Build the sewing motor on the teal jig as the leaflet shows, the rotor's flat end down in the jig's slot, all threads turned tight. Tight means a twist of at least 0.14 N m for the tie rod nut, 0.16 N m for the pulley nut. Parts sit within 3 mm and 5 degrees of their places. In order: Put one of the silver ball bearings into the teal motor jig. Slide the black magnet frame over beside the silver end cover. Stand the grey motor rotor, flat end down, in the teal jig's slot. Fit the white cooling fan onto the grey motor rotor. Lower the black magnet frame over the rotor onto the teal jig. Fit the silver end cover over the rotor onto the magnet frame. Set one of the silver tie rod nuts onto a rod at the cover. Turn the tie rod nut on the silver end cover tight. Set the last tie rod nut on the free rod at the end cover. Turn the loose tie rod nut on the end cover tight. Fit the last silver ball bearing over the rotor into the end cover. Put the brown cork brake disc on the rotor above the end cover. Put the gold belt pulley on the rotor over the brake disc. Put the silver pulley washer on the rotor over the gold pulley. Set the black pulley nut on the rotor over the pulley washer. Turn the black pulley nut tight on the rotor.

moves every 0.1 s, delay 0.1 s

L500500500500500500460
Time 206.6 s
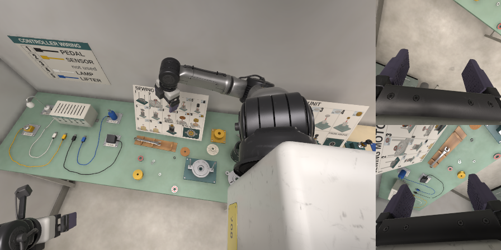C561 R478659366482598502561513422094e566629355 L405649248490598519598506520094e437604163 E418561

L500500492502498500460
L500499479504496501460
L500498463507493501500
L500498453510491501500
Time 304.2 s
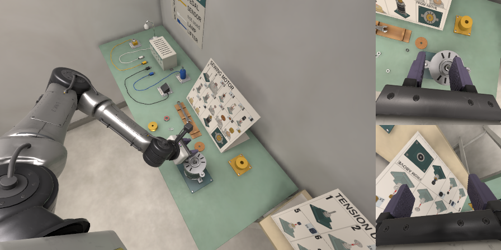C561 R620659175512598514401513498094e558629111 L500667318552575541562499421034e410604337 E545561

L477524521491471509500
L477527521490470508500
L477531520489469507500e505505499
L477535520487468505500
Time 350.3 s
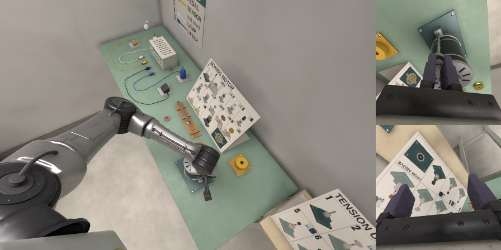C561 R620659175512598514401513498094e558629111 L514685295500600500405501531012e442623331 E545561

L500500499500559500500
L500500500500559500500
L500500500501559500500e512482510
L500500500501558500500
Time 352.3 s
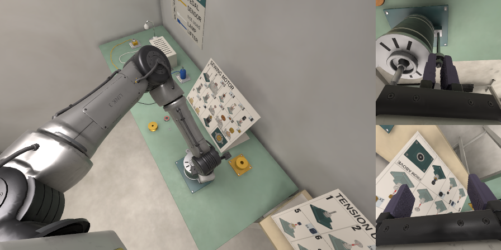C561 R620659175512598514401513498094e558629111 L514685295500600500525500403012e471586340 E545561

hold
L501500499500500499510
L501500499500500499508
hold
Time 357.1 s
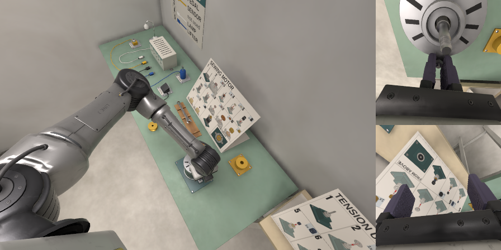C561 R620659175512598514401513498094e558629111 L514686294501600500598500521012e455603339 E545561

L500500500500556500500
L500500500501557500500
L500500500501557500500
L500500500500556500500e519480500
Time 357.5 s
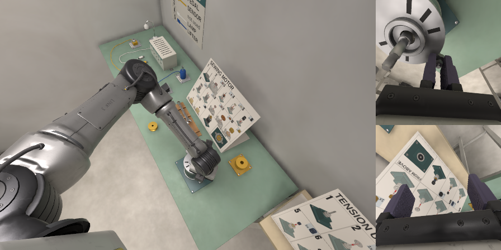C561 R620659175512598514401513498094e558629111 L514686295500600500581500441012e462596341 E545561

L500500500500556500500
L501500500500556500500e511490499
L501500500500557500500e503497500
L501500500500557499500e502498500
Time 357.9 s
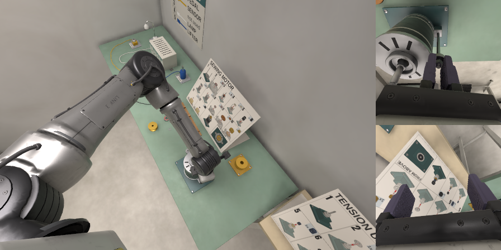C561 R620659175512598514401513498094e558629111 L514686295500600500510500400012e466591341 E545561

L501500500500556499500
L501500499500552500500
L501500499500533500500
L501500499500512500500
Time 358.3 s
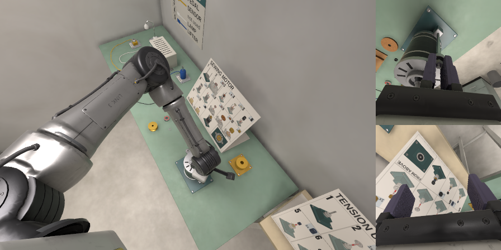C561 R620659175512598514401513498094e558629111 L514686295500600500444500417012e471586340 E545561

hold
hold
L501500499500500500510
L501500499500500500508
hold
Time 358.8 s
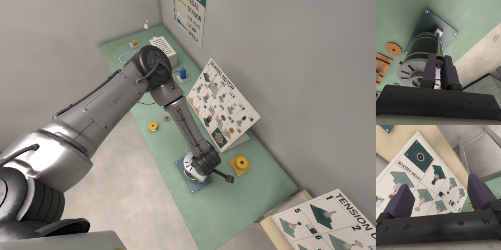C561 R620659175512598514401513498094e558629111 L514686295500600500441500419012e472586340 E545561

hold
L500500500500495500500
L499500501500475500500
L499500501500454500500
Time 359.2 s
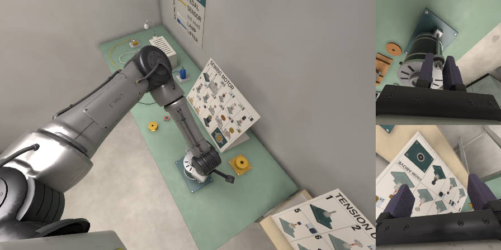C561 R620659175512598514401513498094e558629111 L514686295500600500448500415020e470587340 E545561

L499501500500444500500
L500501500500442500500
L500500500500441500500
L500500500500441500500
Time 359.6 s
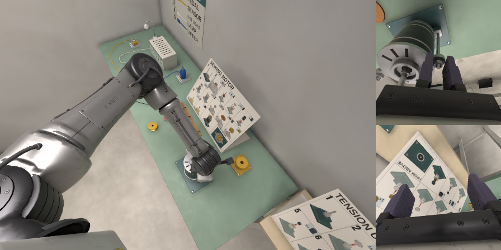C561 R620659175512598514401513498094e558629111 L514686295500600500527500404020e462596341 E545561

L500500500500441500500
L500501501500442500500
L500500500500442500500
L499500500500441500500
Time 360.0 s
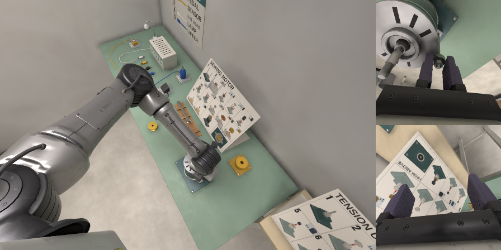C561 R620659175512598514401513498094e558629111 L514686295500600499591500459020e454605339 E545561

L500500500501441500500
L500501500500442500500e489515494
L500500500500442500500
L500500500500442500500
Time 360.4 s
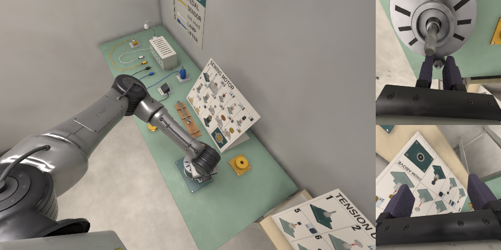C561 R620658175512598514401513498094e558629111 L514686295500600500590500544020e449612337 E545561

L500500500500442500500
L500500500500441500500
L500500500500442500500e490516491
L500501500500442500500
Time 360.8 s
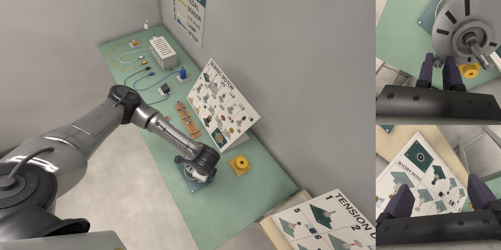C561 R620659175512598514401513498094e558629111 L514686295500600500524500597020e444620333 E545561

L500500500500442500500
L499500500500441500500
L500500500500441500500e491516488
L500501500500441500500
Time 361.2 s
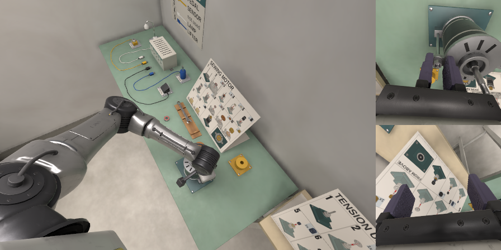C561 R620659175512598514401513498094e558629111 L514686295500600500441500581020e439628327 E545561

L500500500500442500500
L500500499500446500480
L500500500500466500500
L500500501501487500500e499502499
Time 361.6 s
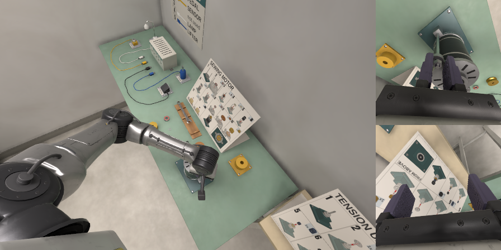C561 R620659175512598514401513498094e558629111 L514686295500600499401500514020e436635321 E545561

hold
L500500500
hold
L499501499499505500500
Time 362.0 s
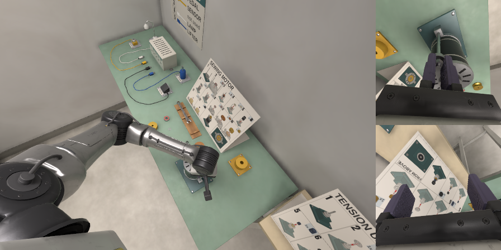C561 R620659175512598514401513498094e558629111 L514686295500600500400500509012e437634322 E545561

L499501499499525500500
L499501499500546500500
L499501499500557501500
L499501499500559501500e510480516
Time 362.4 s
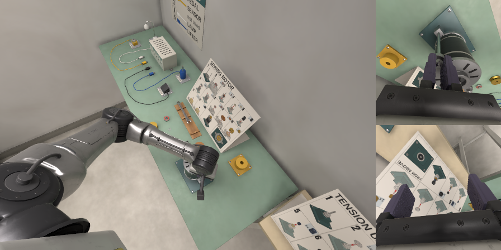C561 R620659175512598514401513498094e558629111 L514686295501600500415501552012e439629326 E545561

L498501499500559500500
L498501500500558500500
L498500500501559501500
L498500500501559501500e512481512
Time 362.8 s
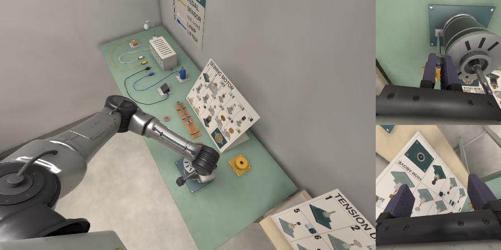C561 R620659175512598514401513498094e558629111 L514686295501600499485501599012e443622331 E545561

L498500501500558500500
L498500501500558500500
L498500501501558500500
L498500501501559501500e514481509
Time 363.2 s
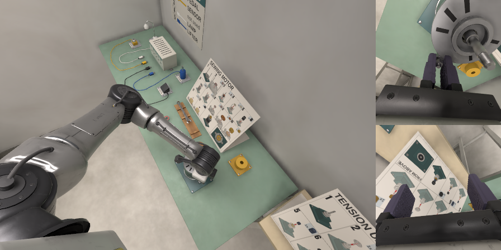C561 R620659174512598514401513498094e558629111 L514686294501600499566500575012e447614336 E545561

L499500502501559501500
L499500502501559500500
L499500502501558500500
L500500502501559500500e515481505
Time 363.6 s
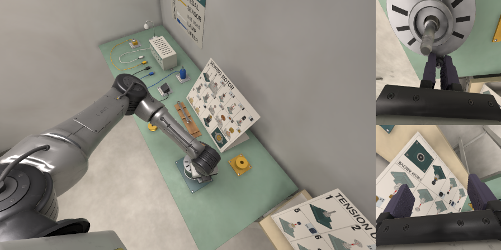C561 R620659175512598514401513498094e558629111 L514686294500600499600500498012e453607339 E545561

L500500502501559500500
L500500502501559500500
L501500501500558499500e517480503
L501501501500559499500
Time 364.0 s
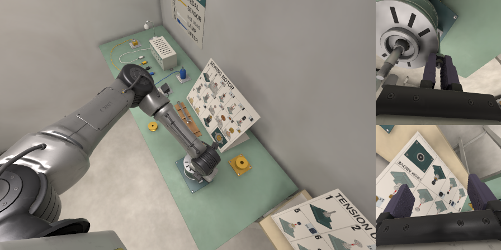C561 R620659175512598514401513498094e558629111 L513686294500600500563500422012e460598340 E545561

L501501501500559500500
L501500501501558500500
L501500500501559499500
L501500500500555499500
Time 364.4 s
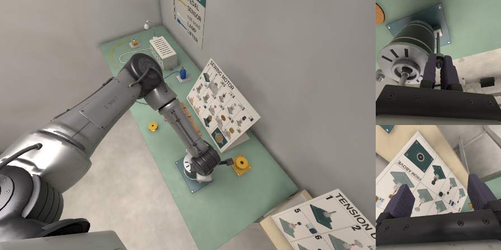C561 R620659175512598514401513498094e558629111 L513686295500600500481500402012e467590340 E545561

L501500499500535500500
L501500499
hold
hold
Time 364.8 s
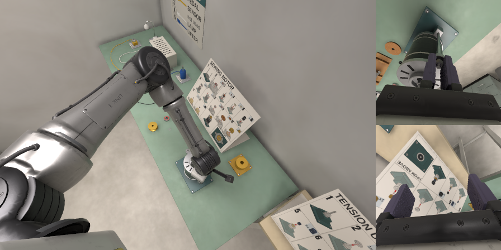C561 R620659175512598514401513498094e558629111 L513686295500600500443500418012e471587340 E545561

L501500499500500500510
L501500499500500500508
hold
hold
hold
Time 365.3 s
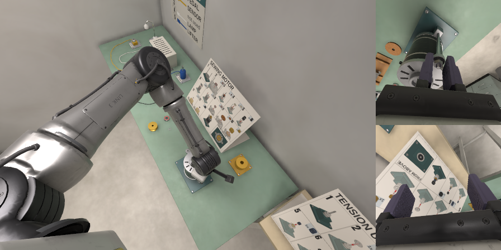C561 R620659175512598514401513498094e558629111 L514686295500600500443500418020e471587340 E545561

hold
L500500500500487500500
L500500500500463500500
L499501501500447500500
L499501501500442500500
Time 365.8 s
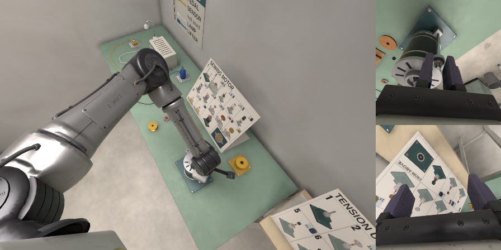C561 R620659175512598514401513498094e558629111 L514686295500600500475500403020e466592340 E545561

L500500500500442500500
L500500500500442500500
L500500500500442500500e485517498
L500500500500441500500
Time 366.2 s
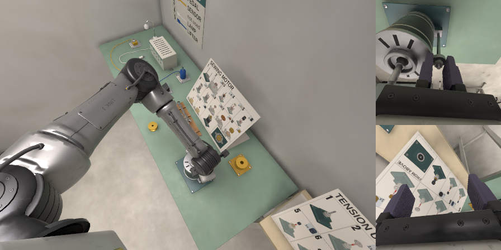C561 R620659175512598514401513498094e558629111 L514686295500600500557500418020e458600340 E545561

L500500500500441499500
L500501500500442500500
L500500500500442500500
L500500500500442500500e488516495
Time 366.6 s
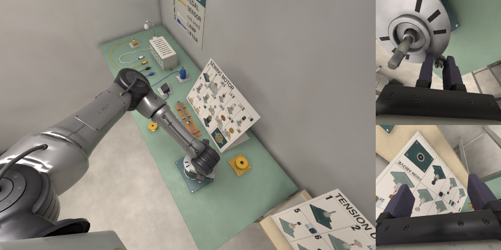C561 R620659175512598514401513498094e558629111 L514686295500600499600500491020e452608338 E545561

L499500500500441500500
L500500500500441500500
L500500500500441500500
L500501500500441500500
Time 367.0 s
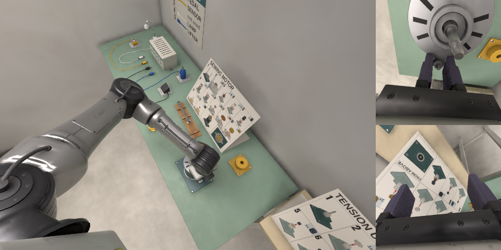C561 R620659175512598514401513498094e558629111 L514686295500600500571500571020e446616335 E545561

L500501500500442500500e491515491
L500500500500442500500
L500500500500441500500
L500500500500441500500
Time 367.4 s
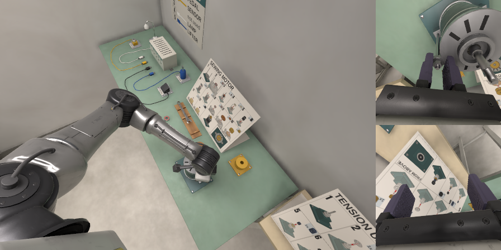C561 R620659175512598514401513498094e558629111 L514686295500600500491500600020e442623331 E545561

L500500500500442500500e491517489
L500500500500442500500
L500500500500442500500
L500500499500442500500
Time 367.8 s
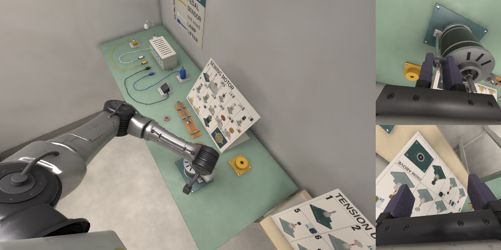C561 R620659175512598514401513498094e558629111 L513686295500600500418500557020e438631325 E545561

L500501500500454500480e494513488
L500501500500477500500
hold
hold
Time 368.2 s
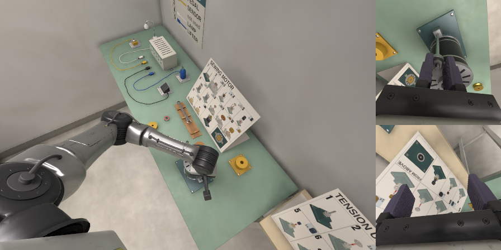C561 R620659175512598514401513498094e558629111 L514686295500600499400500508020e436634322 E545561

hold
hold
L499500500500513500500
L499500500500536500500
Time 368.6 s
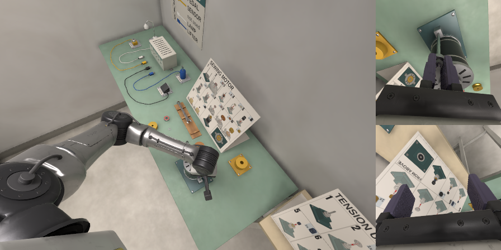C561 R620659175512598514401513498094e558629111 L514686295500600500401500510012e437634322 E545561

L499500500500553500500
L498500500500559500500e509480517
L498500500501559500500
L498500500501560501500
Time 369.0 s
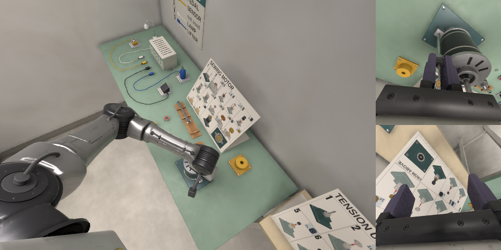C561 R620659175512598514401513498094e558629111 L514686295501600499435501576012e440626328 E545561

L498500500501560501500
L498500500500559501500
L497500501500559501500e511479512
L497500501500560500500
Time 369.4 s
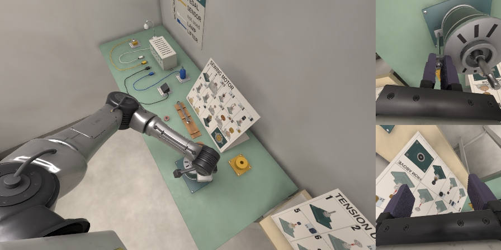C561 R620659175512598514401513498094e558629111 L514686294501600499516500599012e445619333 E545561

L498500501501560500500
L498500502501559501500
L498500502501559501500
L498500502501559500500e514480508
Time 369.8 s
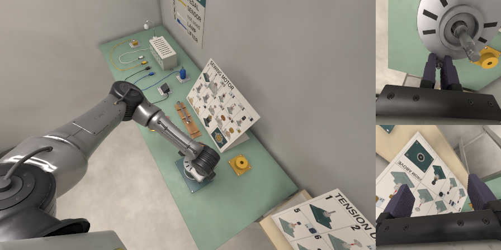C561 R620659174512598514401513498094e558629111 L514687294500600499586500551012e449612337 E545561

L499500502501559500500
L499500502501559500500
L499500502501560500500
L500500502501560500500
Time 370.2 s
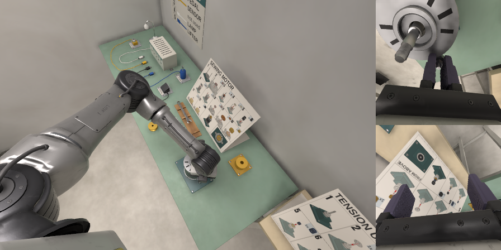C561 R620659174512598514401513498094e558629111 L514686294500600499595499467012e455604339 E545561

L500500502501559500500
L500500502501559500500e518478503
L500500501500560500500
L501500501500560500500
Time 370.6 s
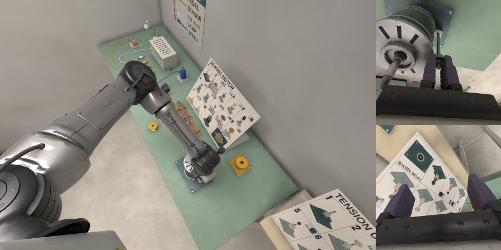C561 R620659175512598514401513498094e558629111 L513687295500600500536500407012e463595341 E545561

L501500501500559500500
L501500500500559500500
L501500500500546499500
L501500500500523499500
